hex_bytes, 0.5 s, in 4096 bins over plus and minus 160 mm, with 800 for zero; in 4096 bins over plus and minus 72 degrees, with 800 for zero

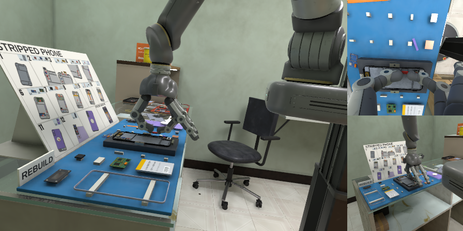R -38 194 646, 0 100 0, 99 0 -11, 9, tips 0 -17 158, 30 120 161, 0 15 160, -30 123 159. Base. Camera 240, 2 21 98, 100 -10 0

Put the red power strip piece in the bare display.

80780685380C8087F2F37800800800800800800800800800800800800800800800
